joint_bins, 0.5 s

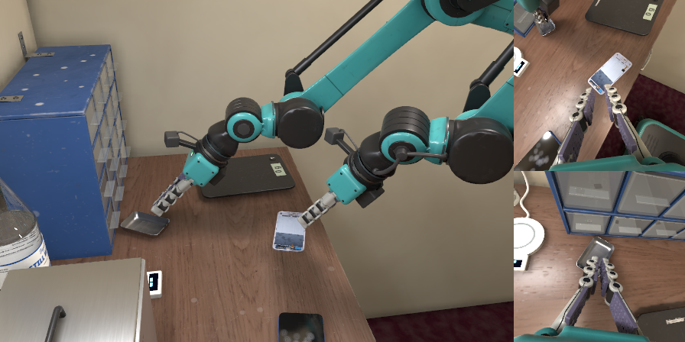R joints 7 72 133 -3 48 5, 870 -295 56, 65 -12 -75, -18 -98 0, 5. L joints -27 50 153 15 58 -28, 590 -166 93, 37 -44 -82, -76 -65 0, 20. Torso joints 181. Camera 803 531 607, -13 -85 -50, -99 15 0

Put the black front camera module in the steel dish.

127 136 124 125 123 130 8 129 127 129 129 128 127 44 128
